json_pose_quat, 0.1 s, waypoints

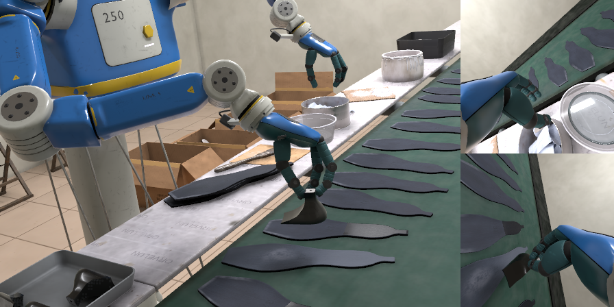R 641 -72 115, 31 -22 -93, 65 76 4, 5, tips 15 36 124, 21 49 122, 4 62 125. L 284 501 147, 1 0 -100, -93 -36 -1, 44, tips 15 -18 124, 21 -76 125, 4 -77 125. Base. Camera 1179 -757 479, -68 66 -31, 72 68 -13
{"right": {"position": [0.641, -0.072, 0.115], "rotation": [0.187, 0.343, 0.919, -0.050], "gripper": 0.005, "thumb": [0.015, 0.036, 0.124], "index": [0.021, 0.049, 0.122], "middle": [0.004, 0.062, 0.125]}, "left": {"position": [0.284, 0.501, 0.147], "rotation": [0.000, -0.823, 0.568, -0.004], "gripper": 0.044, "thumb": [0.015, -0.018, 0.124], "index": [0.021, -0.076, 0.125], "middle": [0.004, -0.077, 0.125]}, "base": [0.000, 0.000, 0.000]}

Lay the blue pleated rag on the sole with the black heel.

{"right": {"rotation": [0.187, 0.341, 0.920, -0.047], "gripper": 0.001, "thumb": [0.013, 0.054, 0.116], "index": [0.021, 0.047, 0.121], "middle": [0.005, 0.046, 0.117]}, "left": {"position": [0.247, 0.580, 0.144], "rotation": [0.001, -0.878, 0.480, -0.001], "thumb": [0.015, -0.017, 0.125], "index": [0.021, -0.077, 0.125]}, "base": [0.001, 0.000, 0.000]}
